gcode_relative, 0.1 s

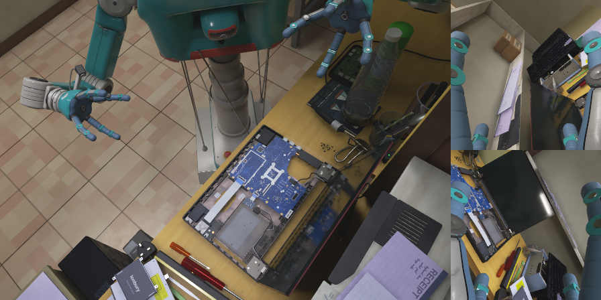R 433 -288 260, 43 90 -7, 88 -41 24, 126, tips 0 -73 123, 72 0 123, 0 72 123, -72 0 123. L 483 186 448, 76 -64 -7, -65 -76 -5, 126, tips 0 73 123, 73 0 123, 0 -73 123, -73 0 123. Camera 891 15 870, -47 -5 -88, 9 99 -10

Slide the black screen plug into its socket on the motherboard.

T1 G91 G1 X-0.1 Y0.0 Z-0.2
T2 G91 G1 X0.0 Y0.0 Z-0.2
T2 M100 (thumb) 0.0 -1.8 0.0
T2 M100 (index) -3.5 0.0 0.9
T2 M100 (middle) 0.0 3.5 0.9
T2 M100 (ring) 3.5 0.0 0.9
